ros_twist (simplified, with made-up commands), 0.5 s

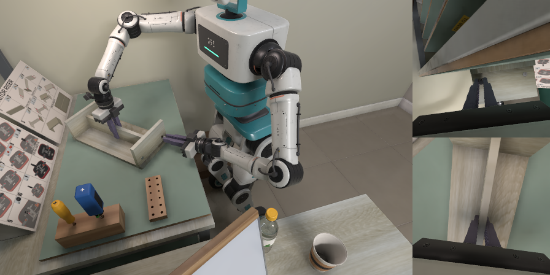R 540 -204 810, -1 0 -100, -83 -55 0, 16. L 354 -53 817, 55 -82 -18, 83 55 0, 12. Base. Camera 541 703 1534, -33 -65 -69, -88 48 -4

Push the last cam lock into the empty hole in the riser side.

right_twist: {linear: {x: 0.000, y: 0.000, z: 0.000}, angular: {x: 0.00, y: 0.00, z: 0.00}}
right_gripper: {position: 0.000}
left_twist: {linear: {x: 0.016, y: -0.023, z: -0.002}, angular: {x: 0.00, y: 0.00, z: 0.00}}
left_gripper: {position: 0.000}
cmd_vel: {linear: {x: 0.000, y: 0.000}, angular: {z: 0.000}}
